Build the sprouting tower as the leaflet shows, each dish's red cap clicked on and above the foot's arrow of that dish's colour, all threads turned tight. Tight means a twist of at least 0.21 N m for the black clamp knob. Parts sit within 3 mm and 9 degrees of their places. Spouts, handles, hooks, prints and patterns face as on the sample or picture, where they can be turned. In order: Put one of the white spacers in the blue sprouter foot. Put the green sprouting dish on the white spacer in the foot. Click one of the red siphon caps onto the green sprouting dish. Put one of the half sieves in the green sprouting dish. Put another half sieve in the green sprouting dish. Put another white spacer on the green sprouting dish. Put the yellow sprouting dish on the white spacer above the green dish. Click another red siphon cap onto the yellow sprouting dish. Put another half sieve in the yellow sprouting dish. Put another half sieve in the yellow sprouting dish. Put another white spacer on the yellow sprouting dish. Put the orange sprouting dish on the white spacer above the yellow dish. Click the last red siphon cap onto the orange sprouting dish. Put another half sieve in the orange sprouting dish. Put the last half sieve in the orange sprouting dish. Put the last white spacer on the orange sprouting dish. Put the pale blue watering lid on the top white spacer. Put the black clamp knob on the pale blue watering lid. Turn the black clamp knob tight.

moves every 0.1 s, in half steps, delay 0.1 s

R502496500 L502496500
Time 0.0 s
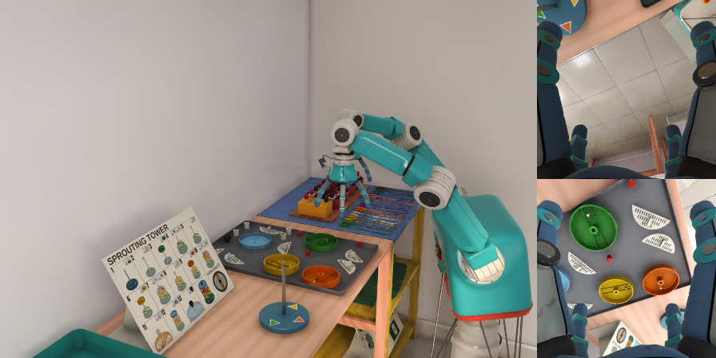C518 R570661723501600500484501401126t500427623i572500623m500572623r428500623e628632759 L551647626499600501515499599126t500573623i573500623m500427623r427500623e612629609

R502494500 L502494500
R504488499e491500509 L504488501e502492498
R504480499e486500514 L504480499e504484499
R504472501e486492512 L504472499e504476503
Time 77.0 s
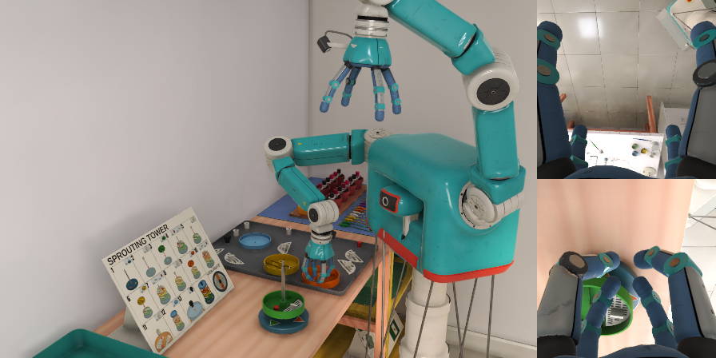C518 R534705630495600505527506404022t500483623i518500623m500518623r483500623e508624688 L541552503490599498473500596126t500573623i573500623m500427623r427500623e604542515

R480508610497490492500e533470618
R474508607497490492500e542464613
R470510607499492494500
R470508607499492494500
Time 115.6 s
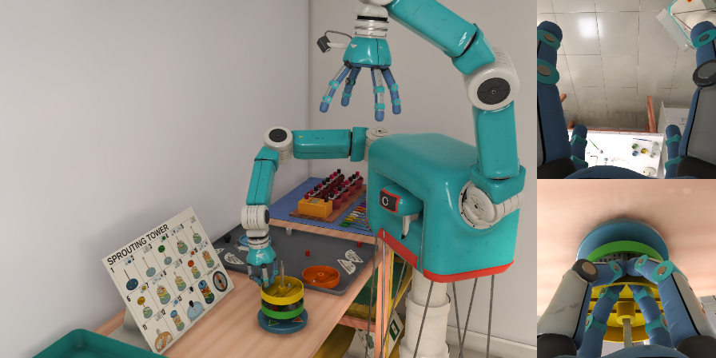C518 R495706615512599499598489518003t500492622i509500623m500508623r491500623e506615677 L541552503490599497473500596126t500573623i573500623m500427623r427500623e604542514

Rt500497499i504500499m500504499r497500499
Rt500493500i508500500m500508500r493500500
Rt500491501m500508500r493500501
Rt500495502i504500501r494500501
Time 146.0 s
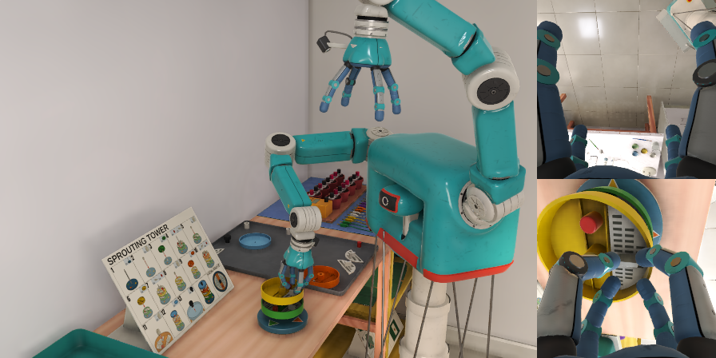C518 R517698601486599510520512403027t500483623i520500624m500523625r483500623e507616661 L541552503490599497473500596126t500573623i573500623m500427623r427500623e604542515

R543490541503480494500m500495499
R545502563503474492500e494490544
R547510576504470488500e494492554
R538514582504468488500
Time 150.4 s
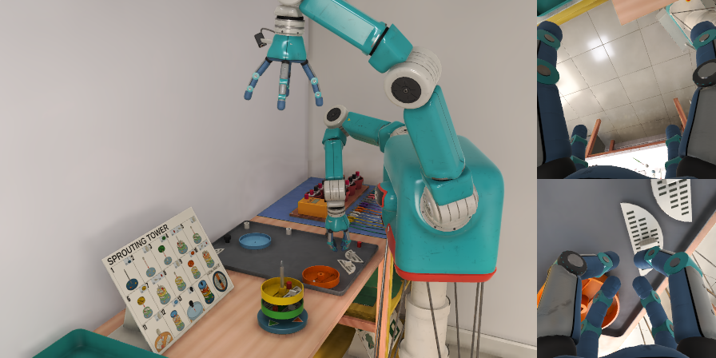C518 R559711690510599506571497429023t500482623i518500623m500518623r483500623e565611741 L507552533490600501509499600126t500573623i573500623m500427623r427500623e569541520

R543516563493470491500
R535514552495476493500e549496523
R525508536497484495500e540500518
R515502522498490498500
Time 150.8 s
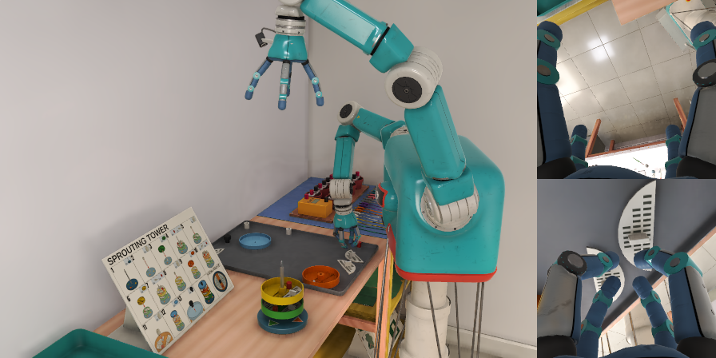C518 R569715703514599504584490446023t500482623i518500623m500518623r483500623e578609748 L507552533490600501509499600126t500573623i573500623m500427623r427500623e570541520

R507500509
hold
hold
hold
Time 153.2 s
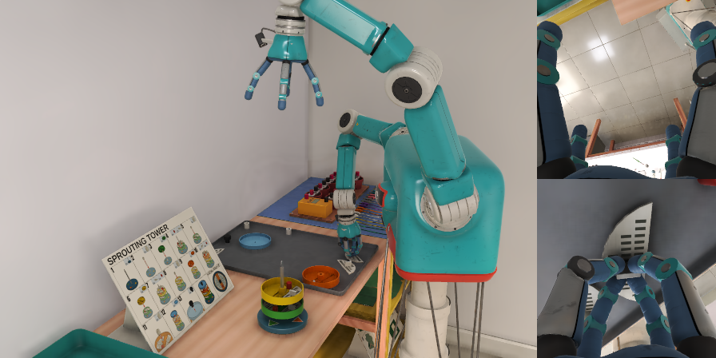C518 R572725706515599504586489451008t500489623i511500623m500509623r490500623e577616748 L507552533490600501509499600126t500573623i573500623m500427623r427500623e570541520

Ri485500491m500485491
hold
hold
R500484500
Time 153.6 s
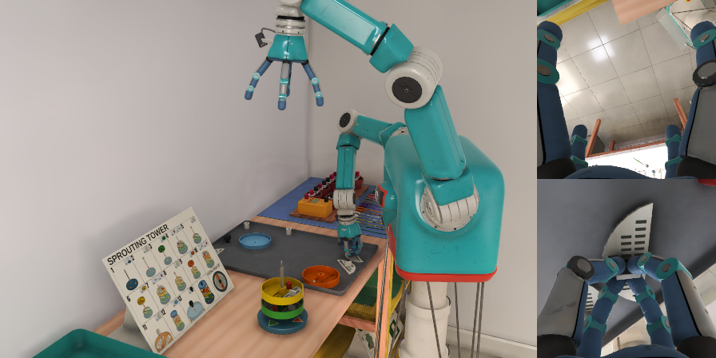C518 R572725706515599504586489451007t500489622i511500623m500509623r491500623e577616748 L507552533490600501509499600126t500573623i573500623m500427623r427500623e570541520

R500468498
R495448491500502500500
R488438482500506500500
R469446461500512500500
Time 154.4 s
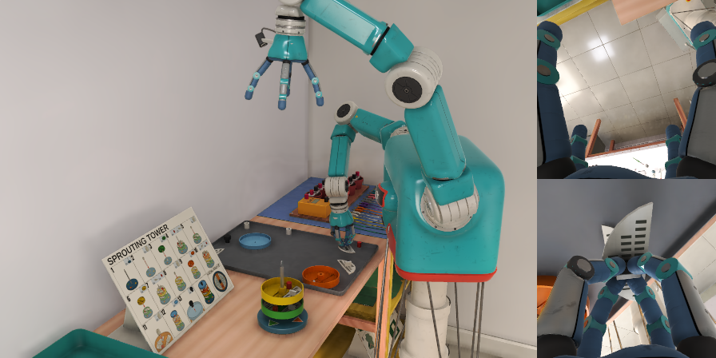C518 R562710694515599502580489441007t500489622i511500623m500509623r491500623e572609745 L507552533490600501509500600126t500573623i573500623m500427623r427500623e570541520

R437470422500522500500
R435468420500524502500
R435468420500522502500
R435470420500522500500
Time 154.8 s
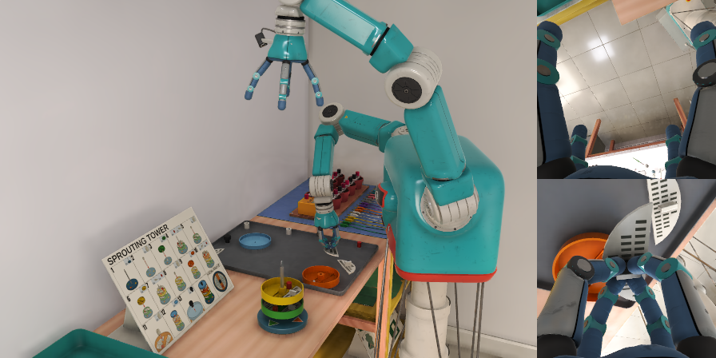C518 R547703676515599500569490428007t500489622i511500623m500509623r491500623e556608734 L507552532490600501509499600126t500573623i573500623m500427623r427500623e570541520

R437470422500522500500
R435468422500522502500
R435468422500522502500e457494435
R437472420498522500500e460496431
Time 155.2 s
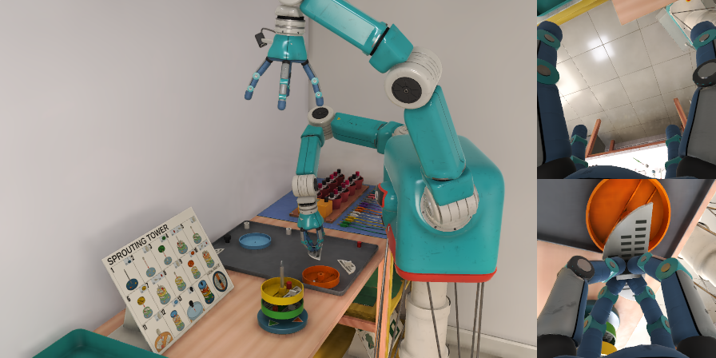C518 R533697659515599498556490418007t500489622i511500623m500509623r491500623e545608721 L507552533490600501509500600126t500573623i573500623m500427623r427500623e570541520

R437476420498522500500
R435480420500522500500
R433482419500524500500
R433488419500524502500
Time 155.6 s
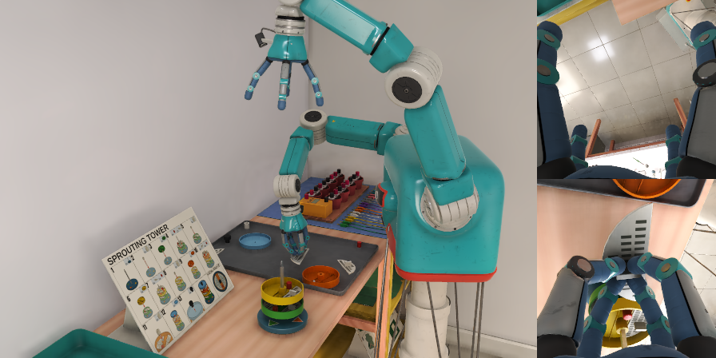C518 R518692642515599495541489409007t500489622i511500623m500509623r491500623e536609705 L507552533490600501509499600126t500573623i573500623m500427623r427500623e570541520

R435492420500522502500e476518414
R437496420498520500500e481520410
R442500425498520500500e489524413
R457508437500516500500
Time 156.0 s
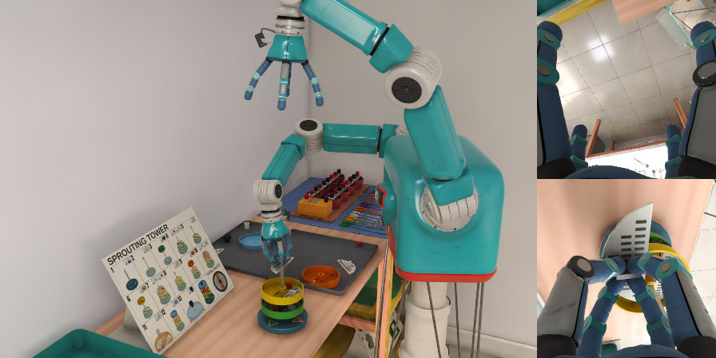C518 R504691624515599492525489404007t500489622i511500623m500509623r491500623e531612687 L507552533490600501509500600126t500573623i573500623m500427623r427500623e570541520

R478516454500512500500
R496520473
R508520487
R509512495500500502500
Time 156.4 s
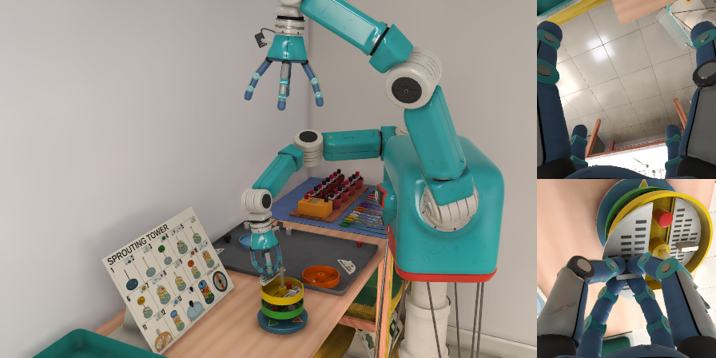C518 R498695613515598491516488402007t500489622i511500623m500509623r491500623e530618674 L507552532490600501509499600126t500573623i573500623m500427623r427500623e570541520

hold
hold
hold
R505504497
R509512493500498500500
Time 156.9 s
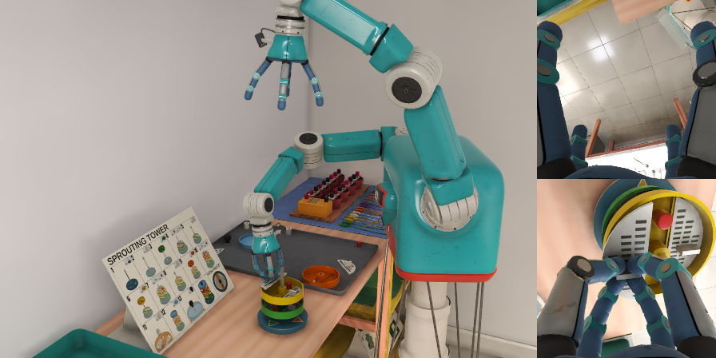C518 R499697613514599491516488402007t500489622i511500623m500509623r491500623e530619674 L507552533490600501509499600126t500573623i573500623m500427623r427500623e570541520

R507520495
R502522500
R500522500
R502518500t500507496i488499493m500489494r511499493
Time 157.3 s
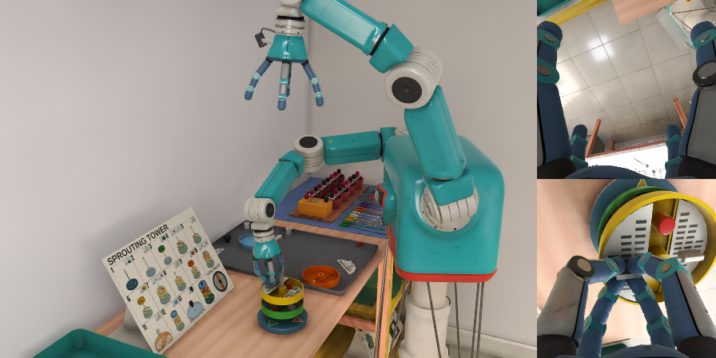C518 R499701612514599491517488402007t500489622i511500623m500509623r491500623e530622673 L507552532490600501509499600126t500573623i573500623m500427623r427500623e570541520

R502508500t500502499i496500498m500496498r504500498
Rt500499500i501500500m500501500r499500500
Rt500498500i502500500m500502500r498500500
Rt500497500i503500500m500503500r497500500
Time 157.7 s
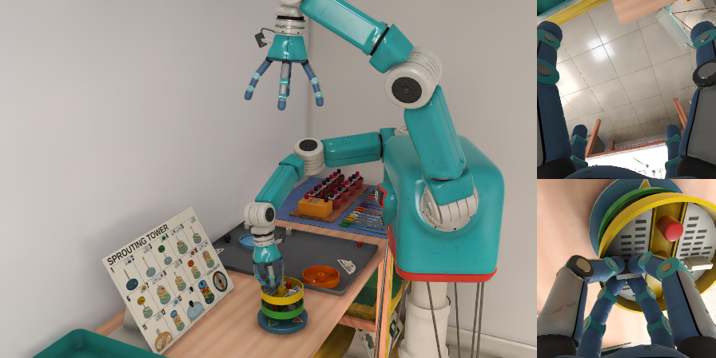C518 R499703612514599491517488402009t500488622i512500623m500511623r490500623e531624672 L507552533490600501509499600126t500573623i573500623m500427623r427500623e570541520

Rt500497500i503500500m500503500r496500500
Rt500497500m500503500
hold
Rt500501500r496500501
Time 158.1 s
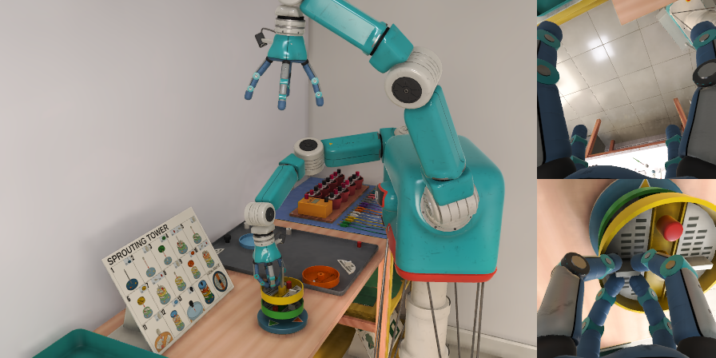C518 R499703612514599491517488402016t500484623i515500623m500514623r487500622e531624672 L507552533490600501509499600126t500573623i573500623m500427623r427500623e570541520

R500496500t500501500
R500492500
hold
Rr497500501
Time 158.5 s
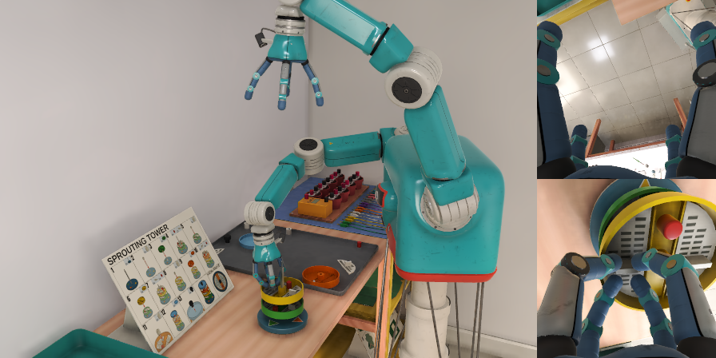C518 R499703612514599491517488402017t500485622i515500623m500515623r485500623e530623672 L507552533490600501509499600126t500573623i573500623m500427623r427500623e570541520

hold
hold
R502484500r499500500
R499468504498498502500t500497500i504500500m500505500r494500500e497476510
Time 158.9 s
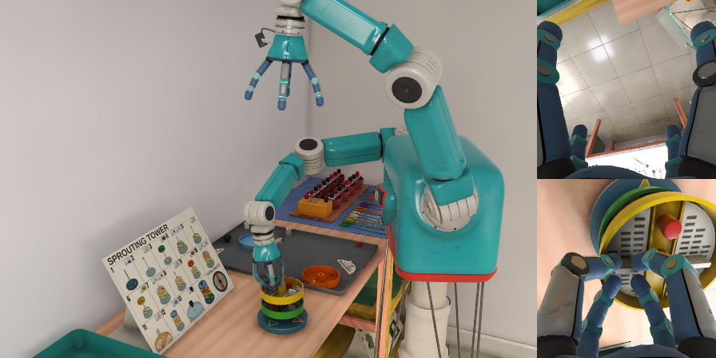C518 R499702612514599491517488402017t500485622i515500623m500515623r484500623e530623672 L507552533490600501509499600126t500573623i573500623m500427623r427500623e570541520

R491458519t500493500i507500500m500508500r492500500e495468518
R487460536502502500500i507500500r494500500
R494478566504506501500t500495500
R507498590506506503500
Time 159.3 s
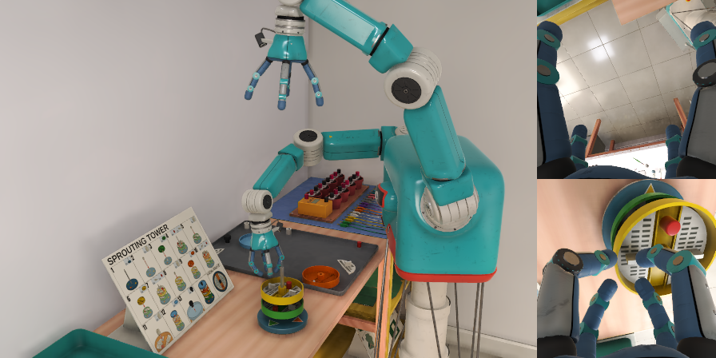C518 R497695618513599491517489402030t500479623i521500623m500521623r477500623e530617677 L507552533490600501509499600126t500573623i573500623m500427623r427500623e569542521

R515510603505508505500t500499501
R516512608507508505500e516480583
R518514608507508505500e521478580
R518514608507508505500
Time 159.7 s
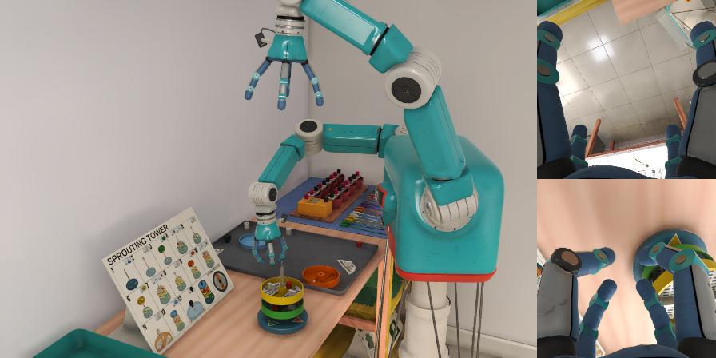C518 R500697640509599495511494401033t500477623i523500623m500523623r477500623e532614695 L507552533490600501509500600126t500573623i573500623m500427623r427500623e569542520

R518514608507508505500
R516512608505508505500
R517512606505510505500e535486566
R518514608507510505500
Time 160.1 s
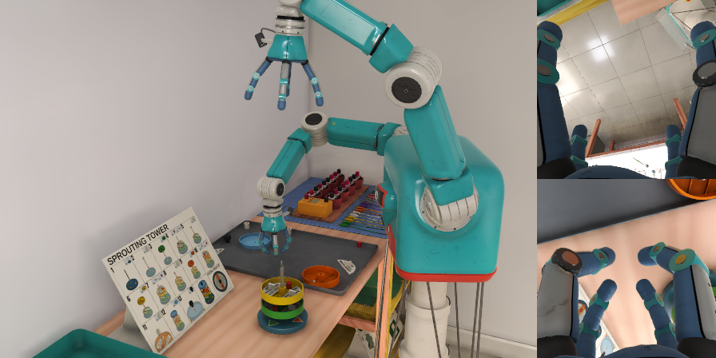C518 R503701664505600499505499400032t500477623i523500623m500523623r477500623e539611712 L507552533490600501509499600126t500573623i573500623m500427623r427500623e569541520

R517512606507508505500
R518512608507508505500
R519514606505508505500
R518514608505508505500e547494551
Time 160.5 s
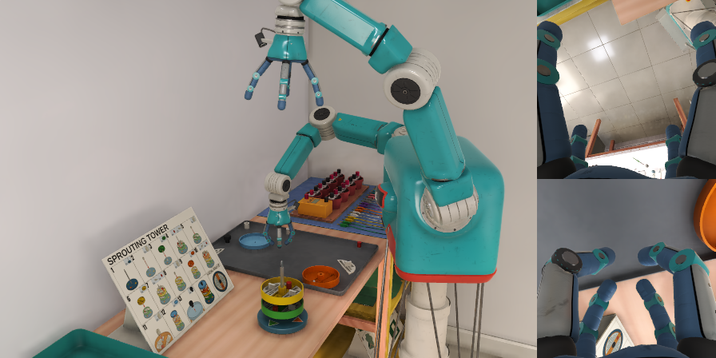C518 R507704687501600504498504400032t500477623i523500623m500523623r477500623e548609726 L507552533490600501509499600126t500573623i573500623m500427623r427500623e569542521

R516514608507508505500
R515512605507508507500
R516514608505508507500
R518514610505508507500
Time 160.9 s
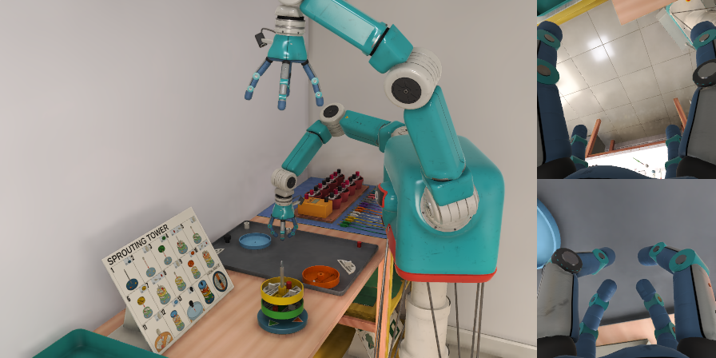C518 R510708711497600508492508401032t500477623i523500623m500523623r477500623e559609736 L507552532490600501509499600126t500573623i573500623m500427623r427500623e569542520

R518512608505508507500e544498531
R516512608505510507500e535500523
R517514606505510505500
R517514606507508507500
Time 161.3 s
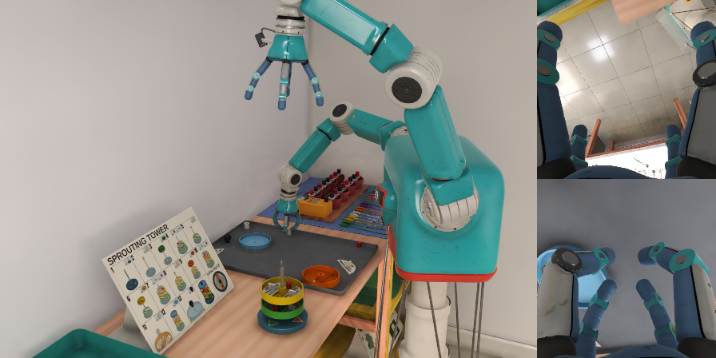C518 R514711735493599512485511402032t500477623i523500623m500523623r477500623e569609743 L507552532490600501509499600126t500573623i573500623m500427623r427500623e569541520

R517512604507508507500
R515510593505506507500
R510506568503504505500
R508502542502504502500
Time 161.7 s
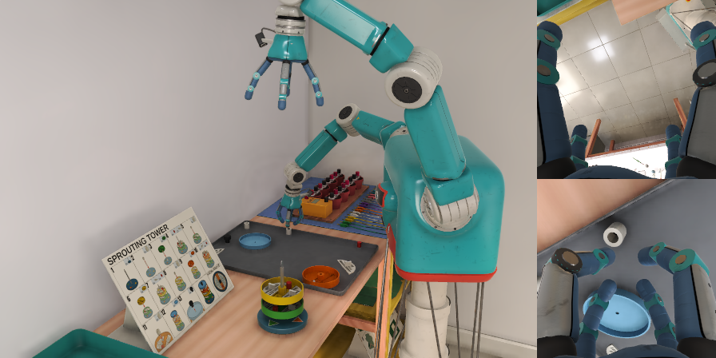C518 R517715756489598517479514403032t500477623i523500623m500523623r477500623e576612747 L507552533490600501509499600126t500573623i573500623m500427623r427500623e570541520

R503500519
R501498506
hold
hold
R500510500i499500500r501500500
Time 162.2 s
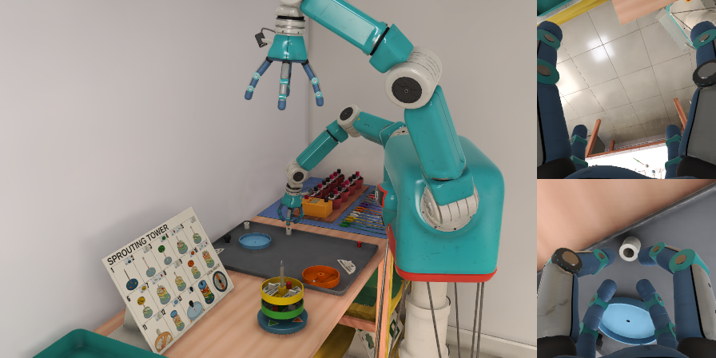C518 R518715760489598517478514404032t500477623i523500623m500523623r477500623e577613748 L507552533490600501509499600126t500573623i573500623m500427623r427500623e570541520

R500524500
R498534502e481520491
R495536503502502502500
R497532504
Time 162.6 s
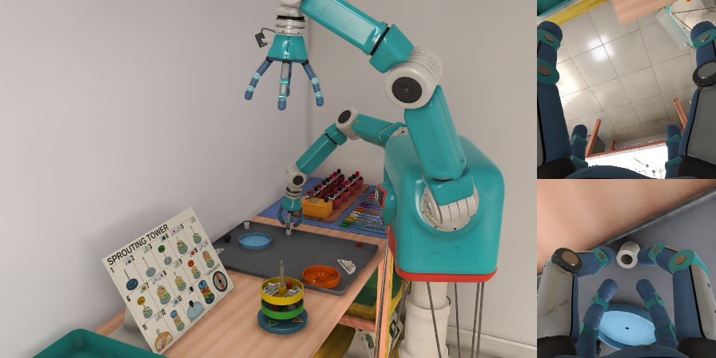C518 R517720760489598517478514404032t500477623i522500623m500523623r478500623e574616747 L507552533490600501509500600126t500573623i573500623m500427623r427500623e570541520

R500524502
R500510502
hold
Rt500501500i496500500m500496500r504500500
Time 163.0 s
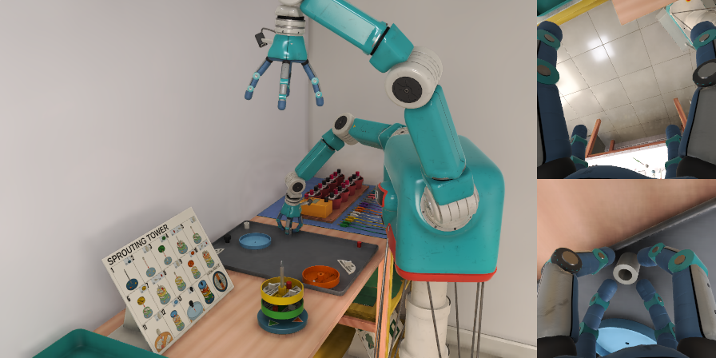C518 R517726761489598518477515404033t500477624i522500623m500523623r478500623e572619746 L507552533490600501509499600126t500573623i573500623m500427623r427500623e570541520

Ri495500500m500495500
Ri495500500m500495500r505500500
Ri495500500m500495500r505500500
Ri495500500m500495500r505500500
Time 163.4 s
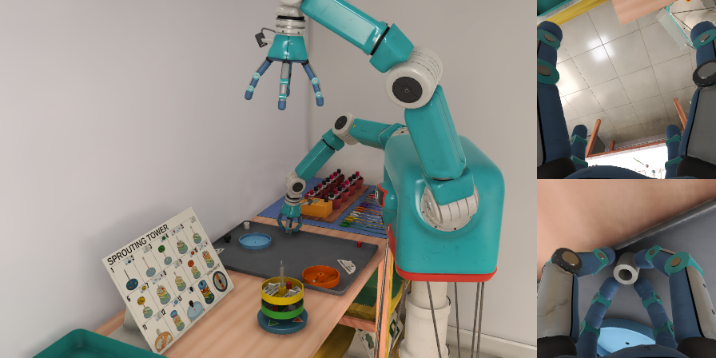C518 R517726761489598518477515404029t500477624i518500623m500519623r481500623e572619746 L507552533490600501509499600126t500573623i573500623m500427623r427500623e570541520

Ri495500500m500495500r505500500
Ri500500499m500494500r500500499
Rt500503499i497500499m500498499r503500499
R500500500t500506497i492500496m500494496r508500496
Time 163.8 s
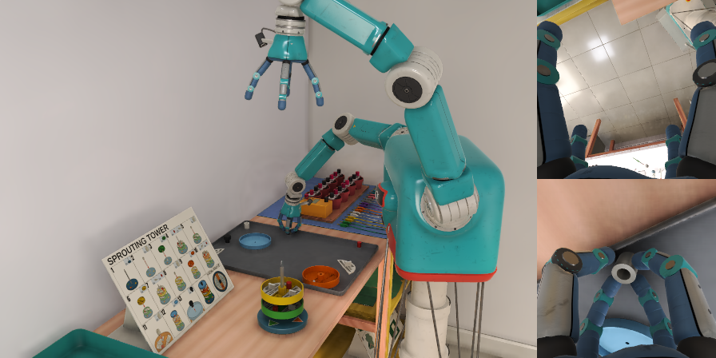C518 R517726761489598518477515404024t500477624i516500624m500514624r484500624e572619746 L507552533490600501509499600126t500573623i573500623m500427623r427500623e570541520

Rt500508497i490500496m500493496r510500496
hold
Rt500508497i491500496r509500496
Rt500509497i489500495m500494497r510500495
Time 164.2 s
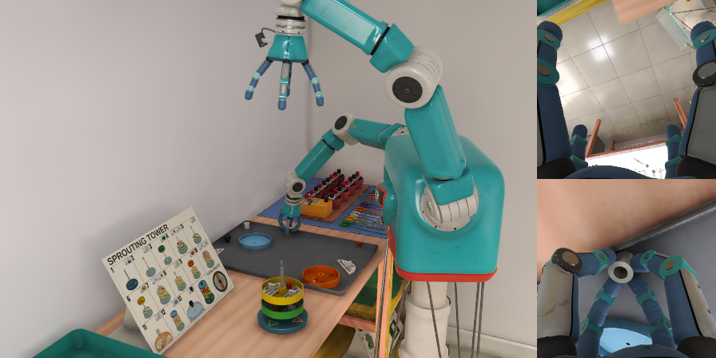C518 R517726761489598518476515404019t500478623i514500623m500510622r486500623e572620745 L507552533490600501509499600126t500573623i573500623m500427623r427500623e570541520

Rt500510496i488500494m500493496r512500494
Ri487500493m500491495r513500493
R501496496t500511495i486500492r514500492
R501484494t500512495i485500492m500490494r515500492
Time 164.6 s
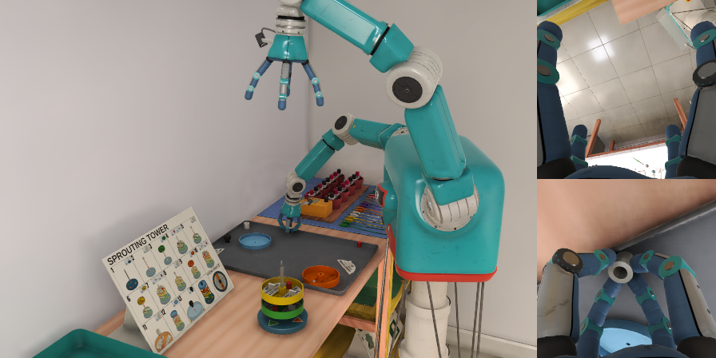C518 R517726761489598518476515404018t500478623i513500623m500510621r486500622e572619745 L507552533490600501509499600126t500573623i573500623m500427623r427500623e570541520

R503470490
R507450481
R507436465
R503442436500500498500
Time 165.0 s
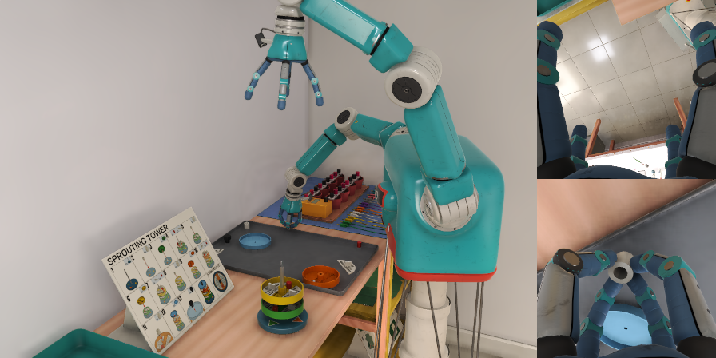C518 R518718758488598518477515404018t500479623i513500622m500510621r486500622e574615747 L507552533490600501509500600126t500573623i573500623m500427623r427500623e570541520

R499460413e493468493
R495468400500500498500e480476487
R493468398e474482484
R493468398498500498500e470486481
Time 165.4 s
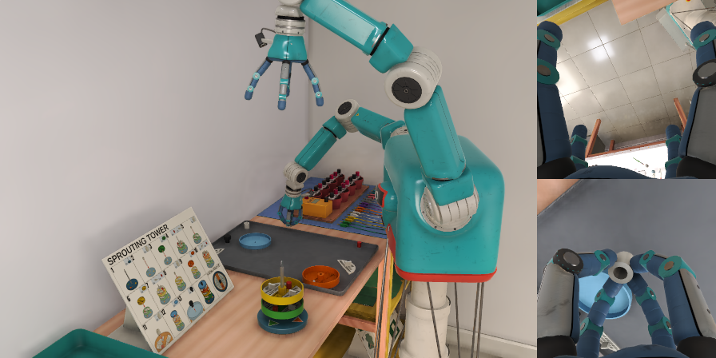C518 R517709739490598518477516404018t500479623i513500622m500510621r486500622e574607746 L507552533490600501509500600126t500573623i573500623m500427623r427500623e570541520

R495468396499500496500e463486476
R495468396
R493468396500500498500
R493468398500500498500i485499492m500491495r516499492
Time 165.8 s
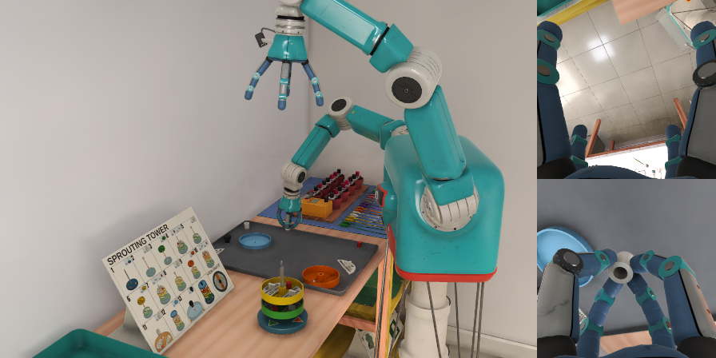C518 R515702716491598518477516404018t500479623i513500622m500510621r486500622e567604741 L507552533490600501509500600126t500573623i573500623m500427623r427500623e569541520

R495466396
R495466396500500498500
R495468398e447486446
R493468398500500498500
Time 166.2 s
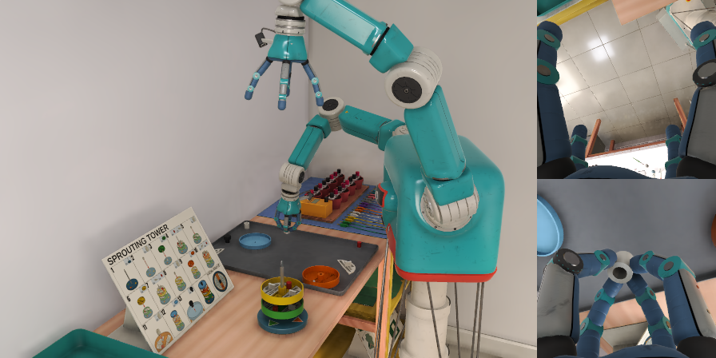C518 R513695694493598519477516404017t500479623i512500622m500509621r486500623e556603733 L507552533490600501509500600126t500573623i573500623m500427623r427500623e570541520

R493468398500500498500t500512495i486499492r516499491
R493468398500500498500
R495468398i486499492m499492496r516499491
R495466396498498498500i486499492m499492496r517499491
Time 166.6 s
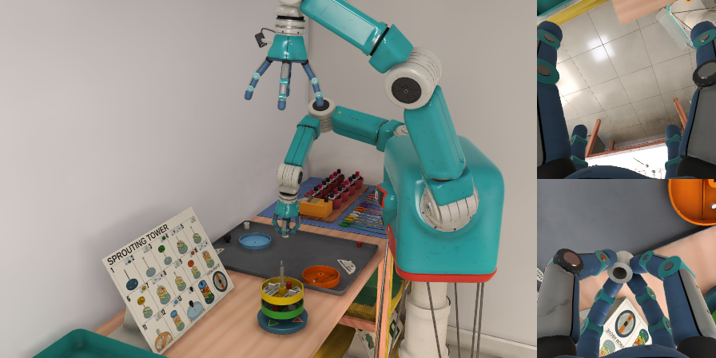C518 R512689671494598519478517404017t500479623i512500622m500509621r486500623e545601719 L507552533490600501509500600126t500573623i573500623m500427623r427500623e569542520

R495468396i486499492m499492496r516499491e463492422
R493468396500500498500i486499492m499492496r516499491e466488414
R493468398i486499492m499492496r516499491e470494413
R495466396500500498500i486498492m499492496r517498491e476496414
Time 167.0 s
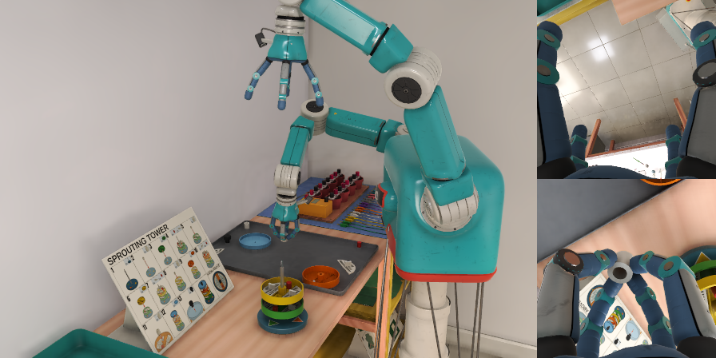C518 R510682649496598519478518404017t500479623i512500622m500509621r486500623e537599702 L507552533490600501509500600126t500573623i573500623m500427623r427500623e569542520

R495466396i486498492m499492496r517498490e483496413
R495466396i486498492m499492496r516498490e487498409
R495468398500500498500i486498492m499492496r516498490e493500408
R495468398i486498492m499492496r516498491
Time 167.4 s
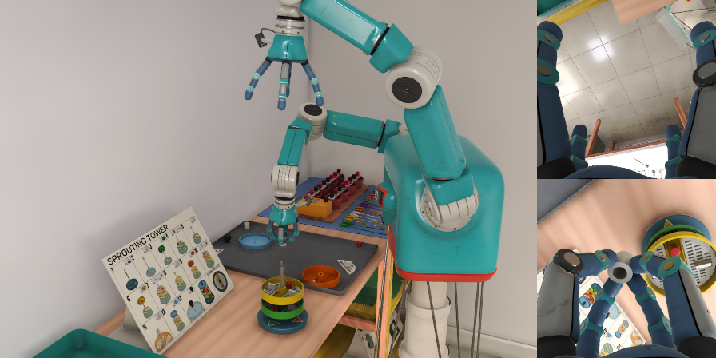C518 R508676626497598519478518404017t500479623i512500622m500509621r486500622e532598683 L507552533490600501509500600126t500573623i573500623m500427623r427500623e570541520

R494472402t500512494i486498492m499493496r516498491
R496482419i486498492m499493496r516498491
R498498443i486498492m499493496r516498491
R500512470i486498492m499493496r516498491
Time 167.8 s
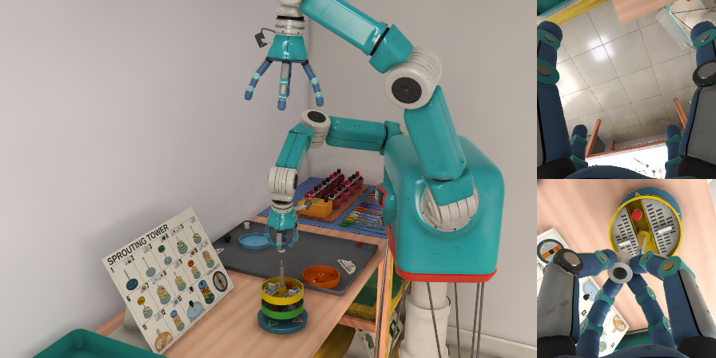C518 R507672607498598520479519404017t500479623i512500622m500509621r486500622e533600664 L507552532490600501509499600126t500573623i573500623m500427623r427500623e569542520

R499520492i486498492m498493497r516498491
R500514500i486498492m498493497r516498491
Ri486498492m498493497r516498491
Ri486498492m498493496r516498491
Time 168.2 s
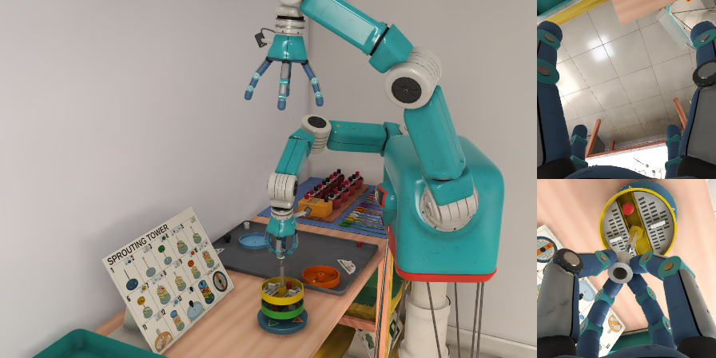C518 R507675604498598519478519404017t500479623i512500622m500510621r486500622e533603659 L507552533490600501509500600126t500573623i573500623m500427623r427500623e569542520

Ri486498492m498493496r516498491
Ri486498492m498493496r516498491
R501504504498500498500i486498492m498493497r516498491
R501510504494500497500i486498492m498493497r517498491
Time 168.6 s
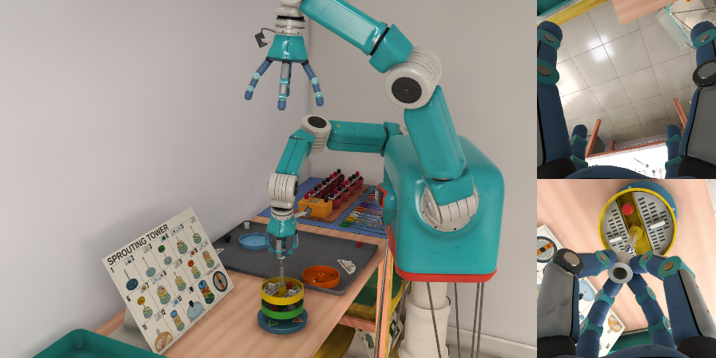C518 R507675604498598519479518404017t500479623i512500622m500510621r486500622e533603659 L507552533490600501509499600126t500573623i573500623m500427623r427500623e569542520

R502514502i486498492m498493497r517498491
R502514502i486498492m498493496r517498491
R502516500i486498492m498493496r517498490e500506498
R502514500i486498492m498493496r517498490e501502496
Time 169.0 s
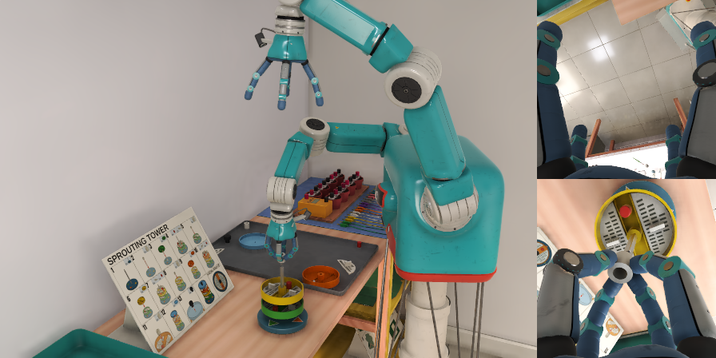C518 R507679605499599517479516404017t500479623i512500622m500510621r486500622e532605661 L507552533490600501509499600126t500573623i573500623m500427623r427500623e569542520

R502514500i486498492m498493497r517498491
R502516500i486498492m498493497r517498491
R502516500i486498492m498493497r517498491
R502514500i486498492m498493496r517498490
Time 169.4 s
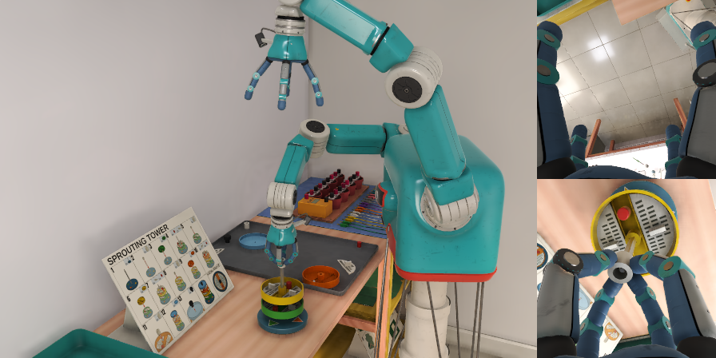C518 R507683605499599517479516404017t500479623i512500622m500510622r486500622e532606660 L507552533490600501509499600126t500573623i573500623m500427623r427500623e570541520

R502512500i486498492m498493496r517498490
R500510500i486498492m498493496r517498490
R500506500i486498493m498494497r517498491
Ri486498492m498494497r517498490
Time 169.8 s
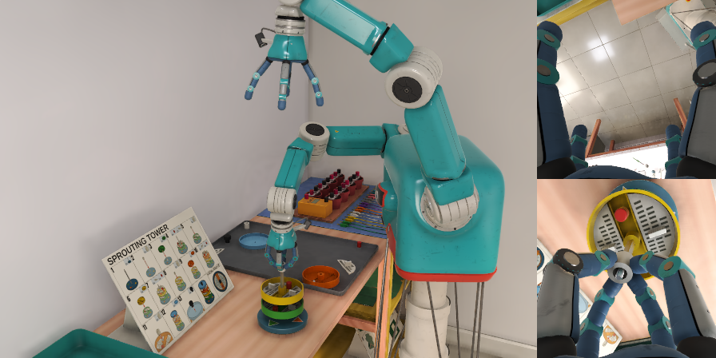C518 R507686605499599517479516404017t500479623i512500622m500510621r486500622e532608660 L507552533490600501509499600126t500573623i573500623m500427623r427500623e570541520

Ri486498492m498494497r517498490
Ri486498492m497494497r517498490
R502498502i486498492m497494497r517498490
R502510502500500502500i486498492m497494497r517498490
R502526502i486498492m497494497r517498490
